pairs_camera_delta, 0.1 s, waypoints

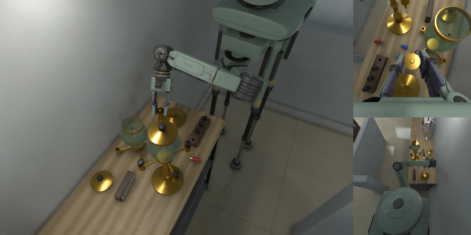R -72 -30 1004, -8 95 29, -99 -12 12, 34. Base. Camera 922, -1 -65 -76

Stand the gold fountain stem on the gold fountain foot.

position x=+5 y=-11 z=+6 rotation rx=+0.0 ry=+0.3 rz=+0.3 grip=-6 | base forward=+1 left=+0 turn_left=+0.0
